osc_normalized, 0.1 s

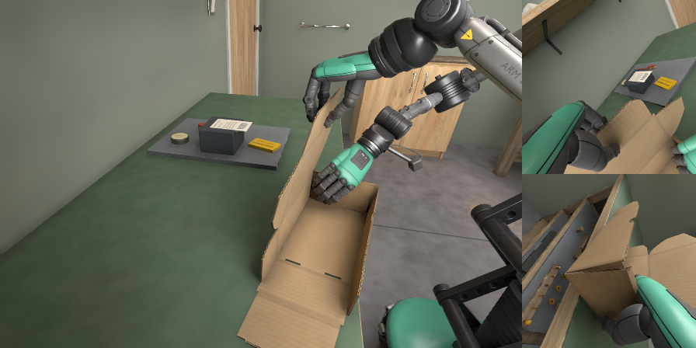R 517 -68 20, 52 -21 -83, 37 93 0, 6, tips 15 41 122, 21 62 124, 4 63 124, -12 63 121, -28 64 109. L 562 21 245, 21 -12 -97, -82 51 -24, 0, tips 17 -38 124, 25 -51 126, 3 -47 124, -12 -45 121, -27 -50 109. Base. Camera 620 532 425, 9 -85 -51, -99 -11 2

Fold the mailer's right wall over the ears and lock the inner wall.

[0.000, 0.000, 0.000, 0.000, 0.000, 0.000, 1.00, 0.000, -0.008, 0.006, 0.000, 0.000, 0.000, 0.000, 0.000, 0.000, 0.000, 0.000, 0.000, 0.000, -0.008, 0.000, 0.000, 0.000, 0.000, 0.000, 0.000, 0.000, 1.00, 0.000, 0.000, 0.000, 0.000, 0.000, 0.000, 0.000, 0.000, 0.000, 0.000, 0.000, 0.000, 0.000, 0.000, 0.000, 0.000, 0.000, 0.000]
